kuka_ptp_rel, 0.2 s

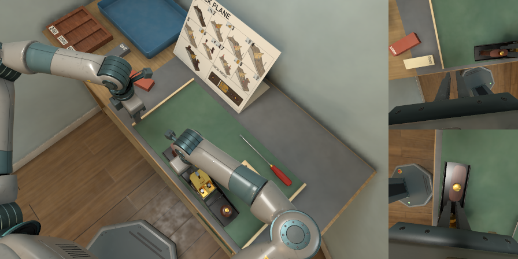R joints 104 24 -103 111 -81 79 11, 531 -59 43, 0 0 -100, 96 -28 0, 14. L joints 112 40 -96 110 -72 92 56, 547 184 163, 0 0 -100, -24 -97 0, 17. Torso joints 621. Base. Camera 324 -221 1012, 33 23 -92, 57 -82 0

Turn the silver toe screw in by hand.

R: PTP_REL {A1 -0.17, A2 -0.64, A3 0.15, A4 -0.35, A5 -0.02, A6 0.01, A7 0.31}
L: PTP_REL {A1 -0.01, A2 -0.07, A3 -0.01, A4 -0.07, A5 0.00, A6 0.01, A7 0.00}
